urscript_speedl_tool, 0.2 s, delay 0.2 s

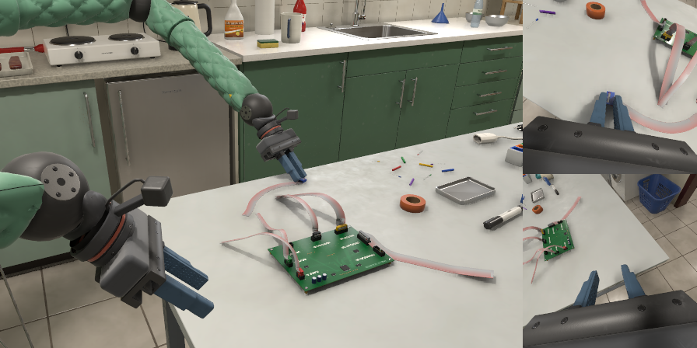R -71 368 436, 69 71 16, 23 0 -97, 41. L 102 519 1072, 53 67 -52, -70 0 -72, 14. Camera 536, 0 43 90, 100 -1 0

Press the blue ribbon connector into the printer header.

speedl(in_tool([0.000, 0.001, 0.000, 0.00, 0.00, 0.00]), a=5) # right
rq_move(161) # right
speedl(in_tool([0.001, -0.002, -0.003, 0.00, 0.00, 0.00]), a=5) # left
rq_move(255) # left
